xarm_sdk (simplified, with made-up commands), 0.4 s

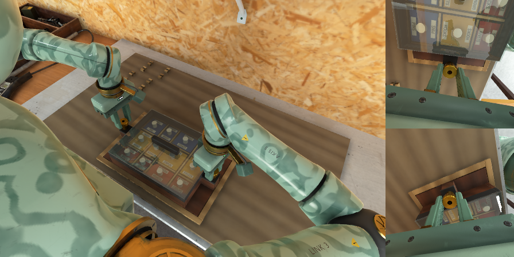R 398 -154 93, 0 0 -100, -99 16 0, 25. L 397 157 98, 0 0 -100, -100 9 0, 27. Base. Camera 114 -270 639, 53 34 -78, 54 -84 0
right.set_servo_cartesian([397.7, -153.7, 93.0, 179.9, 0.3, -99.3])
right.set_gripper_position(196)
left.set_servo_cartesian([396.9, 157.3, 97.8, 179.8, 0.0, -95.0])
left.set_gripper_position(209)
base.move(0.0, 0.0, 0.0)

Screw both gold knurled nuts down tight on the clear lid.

right.set_servo_cartesian([397.4, -151.8, 92.5, 179.4, 0.2, -102.5])
right.set_gripper_position(0)
left.set_servo_cartesian([397.3, 159.1, 97.4, 179.8, -0.1, -98.3])
left.set_gripper_position(133)
base.move(0.0, -0.1, 0.0)
